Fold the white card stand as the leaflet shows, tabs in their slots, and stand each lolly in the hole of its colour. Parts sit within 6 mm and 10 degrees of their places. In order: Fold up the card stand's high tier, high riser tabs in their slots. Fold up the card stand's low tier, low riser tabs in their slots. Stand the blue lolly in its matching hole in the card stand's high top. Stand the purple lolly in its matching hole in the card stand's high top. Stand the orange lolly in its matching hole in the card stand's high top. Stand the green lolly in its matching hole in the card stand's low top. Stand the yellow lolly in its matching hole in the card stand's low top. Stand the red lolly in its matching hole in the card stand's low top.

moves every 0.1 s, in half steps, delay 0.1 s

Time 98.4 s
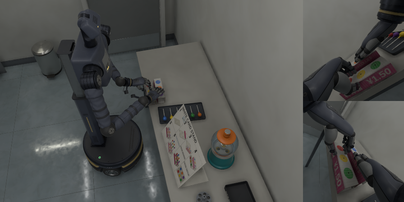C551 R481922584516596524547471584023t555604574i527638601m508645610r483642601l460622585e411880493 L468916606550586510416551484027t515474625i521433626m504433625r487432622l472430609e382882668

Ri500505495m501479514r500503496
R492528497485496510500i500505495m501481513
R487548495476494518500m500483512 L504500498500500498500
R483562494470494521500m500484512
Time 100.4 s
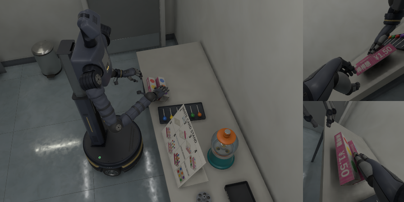C551 R490920585509598515545483588029t555604574i525646594m506649606r482645597l460622585e422878498 L453906623557582509419558487026t515474625i521433626m504433625r487432622l472430609e373868688

R493464489i503498502r500501498
R488434483i501498501m499503498r500500499
R477428467i500499501m499517486
R461450450m499519484r500499501
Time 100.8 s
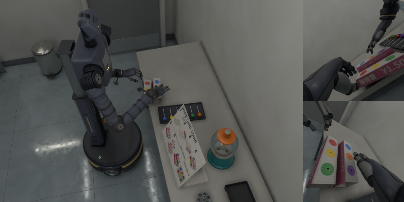C551 R489913583505599510545488589020t555604574i527644596m505634619r482646596l460622585e425877497 L453906622557582509419558487026t515474625i521433626m504433625r487432622l472430609e373868688

R456472441
R465484452m500506494
R479492470 L500502500
R491498489
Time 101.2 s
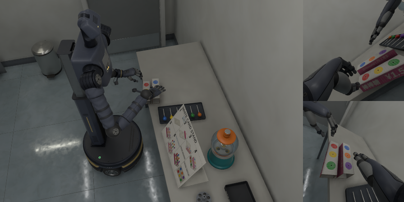C551 R481904572505599509545489589030t555604574i527644597m504652603r482645597l460622585e419873485 L453906622557582509419558487026t515474625i521433626m504433625r487432622l472430609e373868688

hold
R500500500
hold
hold
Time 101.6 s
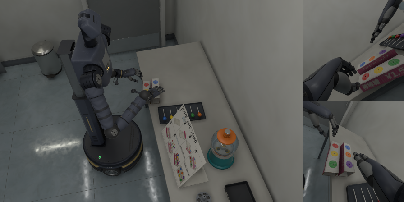C551 R480904570505599509545490589030t555604574i527644597m504653602r482645597l460622585e418872484 L453906622557582509419558487026t515474625i521433626m504433625r487432622l472430609e373868688

hold
L498500500
L496498498
hold
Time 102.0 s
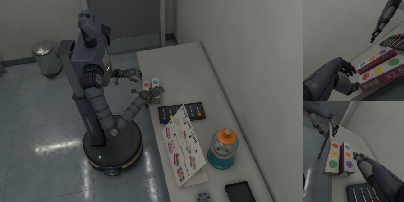C551 R480904570505599509545490589030t555604574i527644597m504653602r482645597l460622585e418872484 L453906622557582509419558487026t515474625i521433626m504433625r487432622l472430609e373868688

hold
hold
L494516477500500502500
L487532452
L485538436500498504500
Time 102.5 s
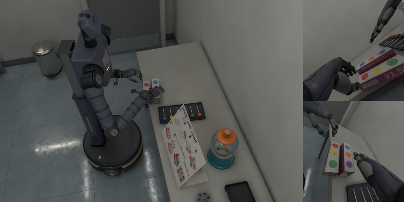C551 R480904570505599509545490589030t555604574i527644597m504653602r482645597l460622585e418872484 L453906622557582509419558487026t515474625i521433626m504433625r487432622l472430609e372869686

L483542430500498504500
L482544428498498504500
L483544432497498506500
L496538443499498508500
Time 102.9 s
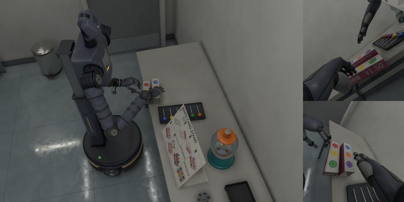C551 R480904570505599509545490589030t555604574i527644597m504653602r482645597l460622585e418872484 L449915607555583510418556486026t515474625i521433626m504433625r487432622l472430609e370877671

L513530457499500508500e517522458
L526518479497500506500
L535508496498500504500
L536502504
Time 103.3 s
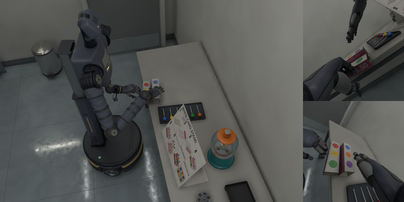C551 R480904570505599509545489589030t555604574i527644597m504653602r482645597l460622585e418872484 L449923596550586509416551484026t515474625i521433626m504433625r487432622l472430609e372881661

L536500506
L533500508
L533500508
L533500508
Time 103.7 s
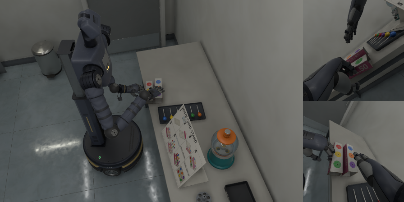C551 R480904570505599509545490589030t555604574i527644597m504653602r482645597l460622585e418872484 L457924597550586509415550484026t515474625i521433626m504433625r487432622l472430609e376883660

L534500506
L534500506
L528498505
L500496504500500498500
